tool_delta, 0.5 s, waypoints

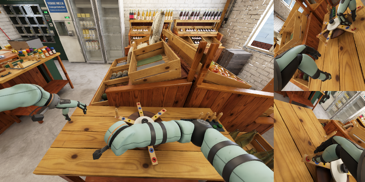R -92 463 228, -1 100 -5, -33 4 94, 8, tips 11 28 106, 19 47 106, 4 49 106. L -297 401 322, 0 100 0, -78 0 -62, 58, tips 13 -3 105, 18 -75 105, 3 -75 105. Base. Head 1 32. Camera 1413, 0 61 79, 100 0 0

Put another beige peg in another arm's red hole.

R501500507500500500492t504514496i499496499m500491495 L500500500500500500501t500500500i500500500m500500501 B500500500
